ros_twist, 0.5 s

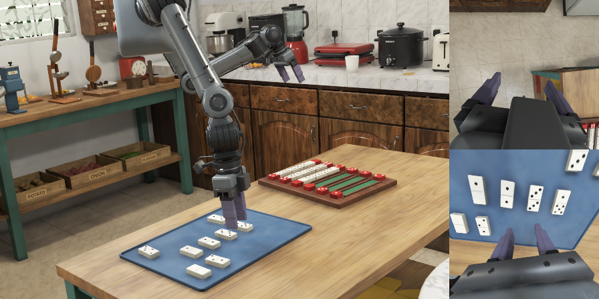R 145 -722 892, 6 -5 -100, 57 82 0, 44. L 580 255 1057, 41 7 -91, 33 -94 7, 94. Base. Camera -57 -2026 1434, 14 95 -27, 98 -17 -8

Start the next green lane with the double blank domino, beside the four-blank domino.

right_twist: {linear: {x: -0.157, y: -0.163, z: -0.026}, angular: {x: -0.01, y: -0.04, z: -0.46}}
right_gripper: {position: 0.044}
left_twist: {linear: {x: 0.000, y: 0.000, z: 0.000}, angular: {x: 0.00, y: 0.00, z: 0.00}}
left_gripper: {position: 0.094}
cmd_vel: {linear: {x: 0.000, y: 0.000}, angular: {z: 0.000}}
